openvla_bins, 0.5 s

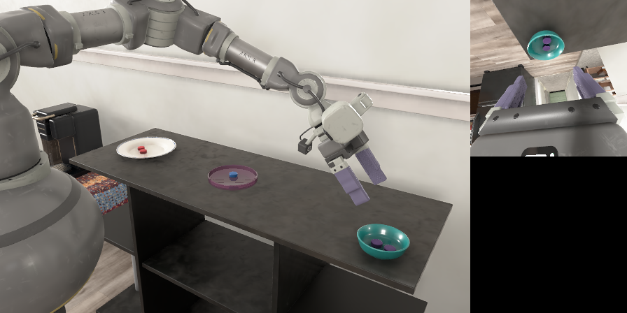R 262 59 799, 53 85 -4, 58 -32 75, 94. Camera 1137, -1 -92 -38

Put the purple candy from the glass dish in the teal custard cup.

done
